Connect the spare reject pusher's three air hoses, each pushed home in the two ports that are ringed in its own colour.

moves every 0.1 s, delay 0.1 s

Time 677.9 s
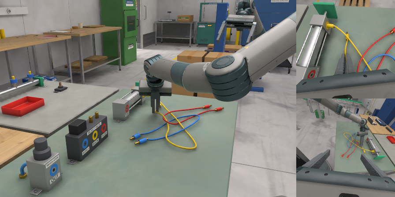C520 R599545561458560432414497550128e682563635 L506613512502586550600501495006e553546407

L486504468
L490505477500501500517
L495503486
hold
L500500497
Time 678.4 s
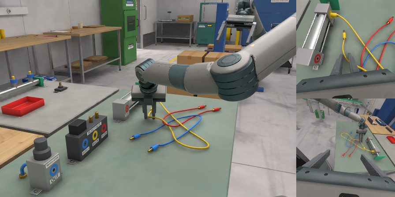C520 R599545561458560432414497550128e682563635 L501615502503586550600500494023e554545404

hold
hold
hold
hold
hold
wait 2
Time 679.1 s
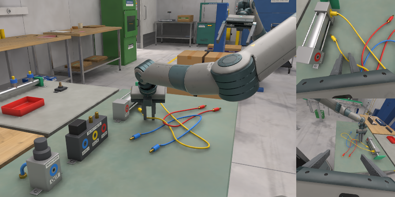C520 R599545561458560432414497550128e682562635 L501615501503586550600500493023e554545404

hold
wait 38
L501497500500500500512
L501490500
L502482502
L503473512500503501500
